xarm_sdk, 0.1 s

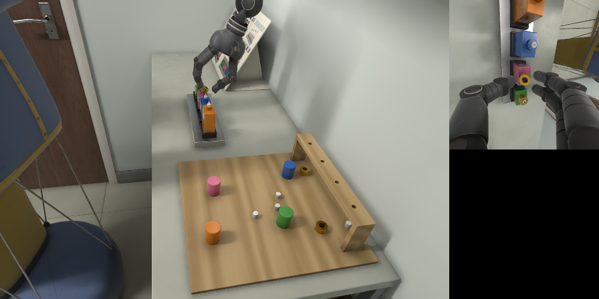R 628 271 116, -40 -14 -91, -87 -24 42, 33, tips 0 -28 176, 15 27 178, -15 27 178. Base. Camera 739 -587 531, -4 78 -62, 99 9 5
arm.set_servo_cartesian([628.2, 271.2, 115.8, 155.1, -1.2, -73.8])
arm.set_gripper_position(183)
arm.move_thumb(0.0, -28.5, 176.3)
arm.move_index(15.2, 26.8, 177.7)
arm.move_middle(-15.2, 26.9, 178.0)
base.move(0.0, 0.0, 0.0)

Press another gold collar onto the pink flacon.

arm.set_servo_cartesian([626.1, 270.1, 107.7, 154.0, 0.0, -74.2])
arm.set_gripper_position(185)
arm.move_thumb(0.0, -28.4, 176.3)
arm.move_index(15.2, 27.1, 177.8)
arm.move_middle(-15.2, 27.1, 177.8)
